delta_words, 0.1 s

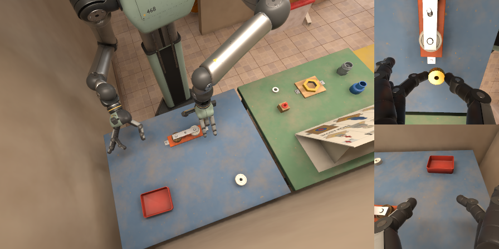R -320 756 258, 36 57 -74, -90 0 -43, 72, tips 0 -46 145, 23 100 131, 0 44 146, -23 100 131. L -6 808 378, 0 100 0, -28 0 96, 25, tips 0 22 144, 23 -79 145, 0 -21 146, -23 -87 141. Base. Camera 903, -10 91 40, 99 11 0

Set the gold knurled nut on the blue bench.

R left 1 open 1t500500500i500503497m500500500r500503497 L right 43 down 25 away 23 tipaway 0 close 15t500490497i500500500m500518493r500498499 B500500500
